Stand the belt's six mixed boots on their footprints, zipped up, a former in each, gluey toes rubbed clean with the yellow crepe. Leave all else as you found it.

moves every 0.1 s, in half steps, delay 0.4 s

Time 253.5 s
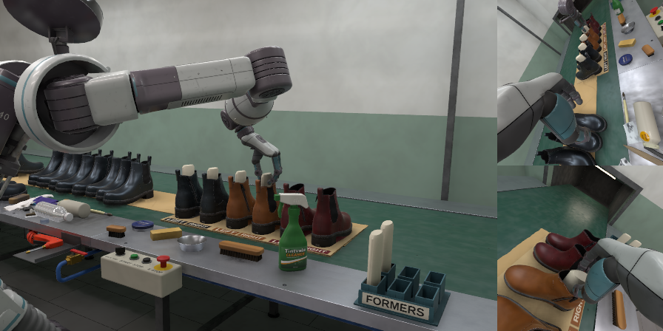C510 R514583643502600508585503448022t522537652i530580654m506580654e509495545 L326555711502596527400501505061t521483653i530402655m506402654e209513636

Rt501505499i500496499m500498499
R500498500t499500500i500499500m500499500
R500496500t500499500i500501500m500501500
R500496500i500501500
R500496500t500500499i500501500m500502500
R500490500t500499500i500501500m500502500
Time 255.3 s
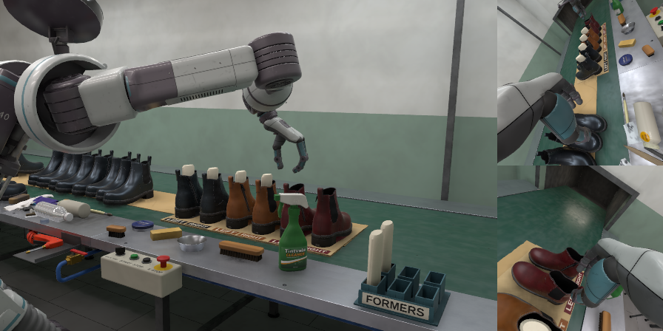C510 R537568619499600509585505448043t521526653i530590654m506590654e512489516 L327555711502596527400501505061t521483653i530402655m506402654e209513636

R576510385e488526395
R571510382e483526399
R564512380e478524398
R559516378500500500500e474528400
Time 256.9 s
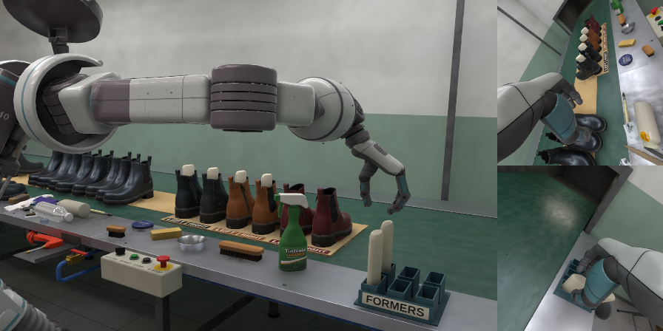C510 R584577528497599511585508448044t521526653i530590654m506590654e492511444 L326555711502596527400501505061t521483653i530402655m506402654e209513636

hold
R501522499t500502500i500499500m500499500
R502544496t500505500i500496500m500496500
R503554494499502499500t500508500i500492500m500492500
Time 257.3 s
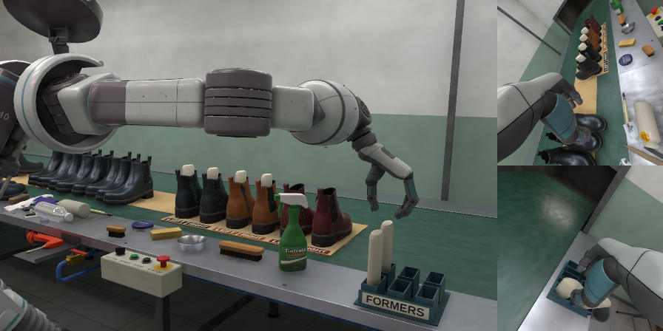C510 R586578524497599511585508448044t521526653i530590654m506590654e491513442 L326555711502596527400501505061t521483653i530402655m506402654e209513636

R504546496500502497500t500510500i500490500m500490500
R503536497t500499500i499500500m500501500
R501524499t500504499i500498499m500499500
R500512500t500498500i500501500m500498500
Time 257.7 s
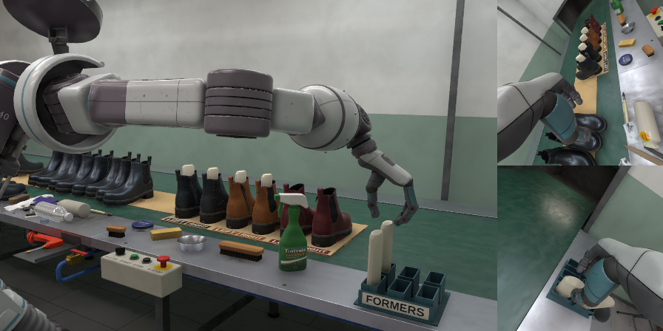C510 R586585524498599510585507447035t521530653i530586654m506586654e491513443 L326555711502596527400501505061t521483653i530402655m506402654e209513636

Rt500498500i500501500
Rm500496501
Rt500502500i500499500m500501500
Rt501509499i500495499m500500499
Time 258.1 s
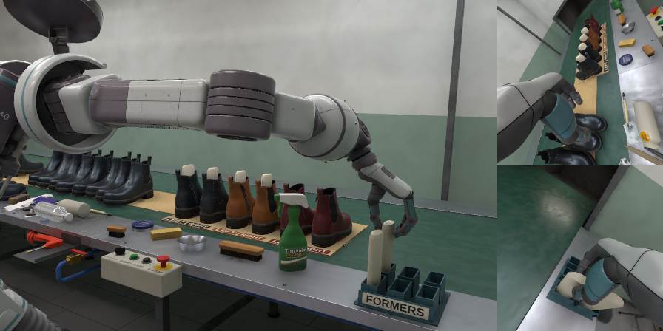C510 R587591523498599510584507447027t521534652i530582654m506582654e492514443 L326555711502596527400501505061t521483653i530402655m506402654e209513636

Rt501514497i500491498m500498498
Rt500498501i500500501m500498501
Rt500499500i500500501m500500501
Rt500505499i500497499m500498499
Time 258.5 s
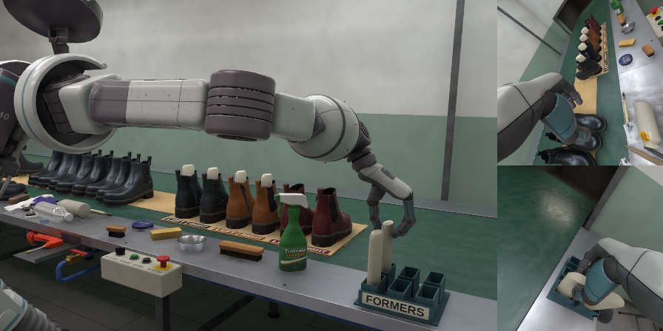C510 R587591523498599510584507447026t522535653i530582654m506580654e492514443 L326555711502596527400501505061t521483653i530402655m506402654e209513636

Rt501513497i500493498m500497498
hold
Rt501512497i500493498m500496499
R500480500i500492498
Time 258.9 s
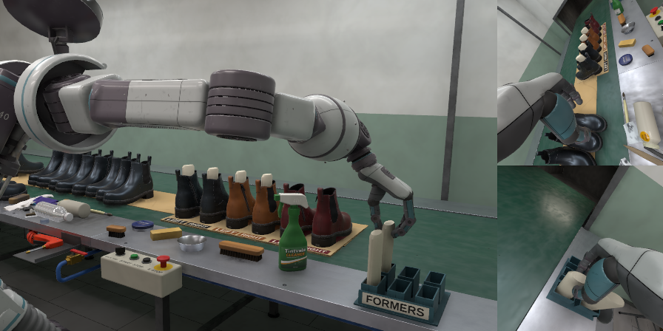C510 R587591523498599510584507447024t522535653i530581655m506579654e492514443 L326555711502596527400501505061t521483653i530402655m506402654e209513636

R500454500
R501420501
R500396500
R501376501
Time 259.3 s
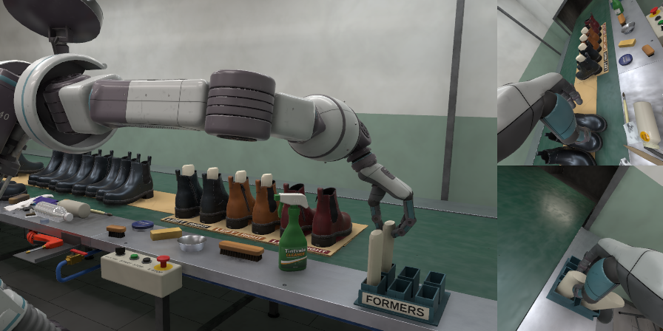C510 R587590523498599510584507447022t522538652i530581654m506579654e491514443 L326555711502596527400501505061t521483653i530402655m506402654e209513636

R501370501
R501366504
R498368507
R484386536e517468528
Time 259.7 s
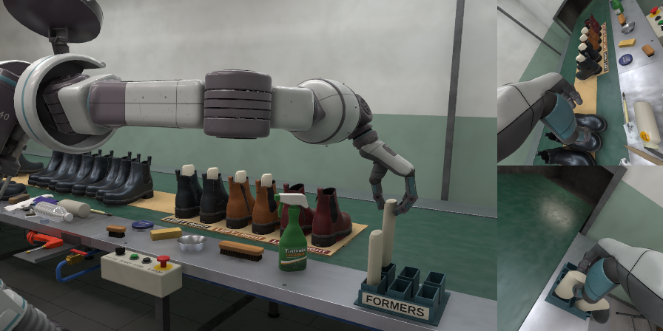C510 R587569523499599511584507447022t522538652i530581654m506579654e490513441 L326555711502596527400501505061t521483653i530402655m506402654e209513636

R466416572e524460541
R453452605499502499500e530458554
R446486619e534462564
R445500623499502501500e534462570
